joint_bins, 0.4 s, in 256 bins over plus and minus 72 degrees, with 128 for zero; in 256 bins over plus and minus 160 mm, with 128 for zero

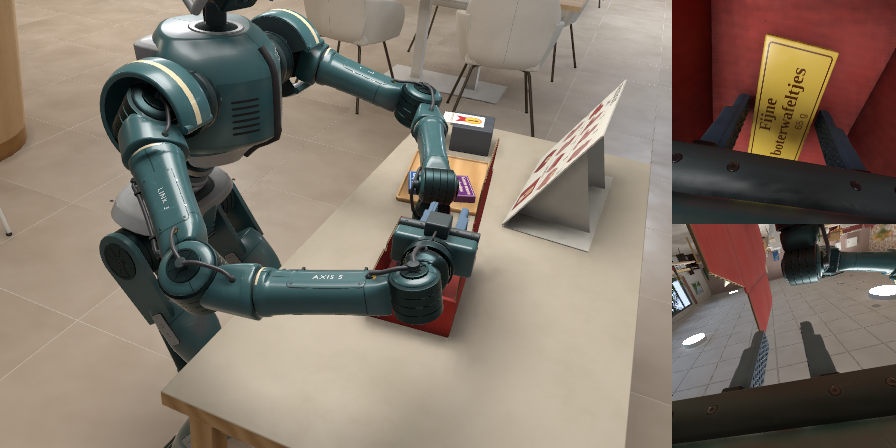R joints 59 39 -42 66 -34 84 -78, 542 -162 269, -10 99 0, -99 -10 -2, 35. L joints 77 11 -90 78 -102 85 -17, 480 -3 18, -1 -1 -100, 100 9 -1, 69. Torso joints 332. Base. Camera 709 -992 746, -33 79 -52, 90 42 7

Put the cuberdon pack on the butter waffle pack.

128 128 128 128 128 128 128 81 140 133 136 137 138 141 130 160 128 128 128 128
